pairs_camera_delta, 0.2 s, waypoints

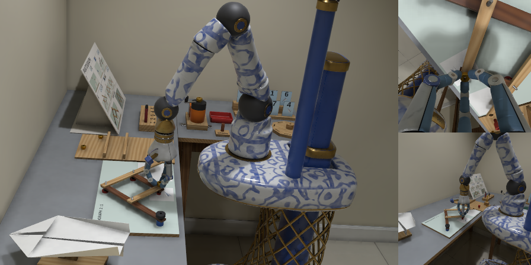R -124 157 1614, -10 91 40, -59 -38 71, 13, tips 0 -15 146, 14 8 147, -11 7 146. Base. Camera 862, 10 -91 -40

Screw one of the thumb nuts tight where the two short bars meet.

position x=-1 y=+0 z=+1 rotation rx=-2.9 ry=+25.1 rz=+11.4 grip=-13 thumb thumb_x=+0 thumb_y=+11 thumb_z=-5 index index_x=-16 index_y=-9 index_z=-9 middle middle_x=+11 middle_y=-8 middle_z=-7 | base forward=+0 left=+0 turn_left=+0.0
